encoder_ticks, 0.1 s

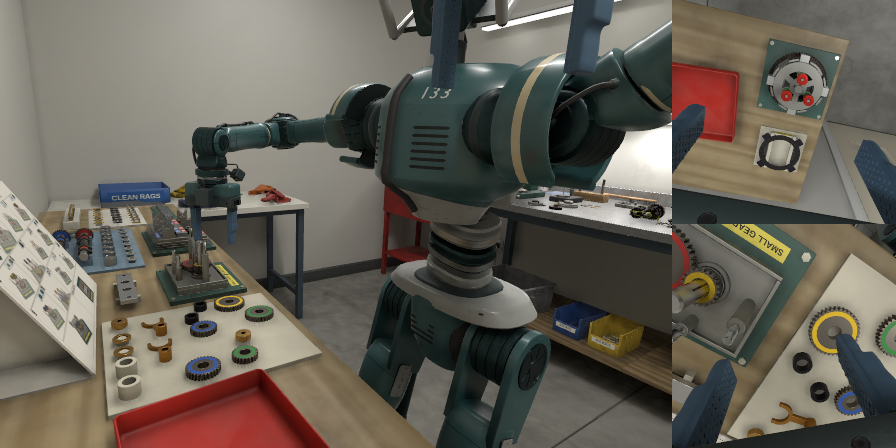R joints 67 82 -74 122 84 -86 -6, 353 -360 142, 0 0 -100, -71 70 0, 74. L joints 5 126 29 117 -42 98 -141, 289 300 433, 0 0 -100, 0 100 0, 110. Torso joints 476. Base. Camera 564 515 379, -50 -83 -23, -86 51 3
2808,2983,1209,3433,2999,1070,1980,74,2103,3477,2377,3383,1564,3168,445,110,476,0,0,2048

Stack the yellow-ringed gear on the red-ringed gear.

2783,2921,1163,3470,2936,1103,2082,74,2103,3478,2378,3383,1565,3168,445,110,476,0,0,2048
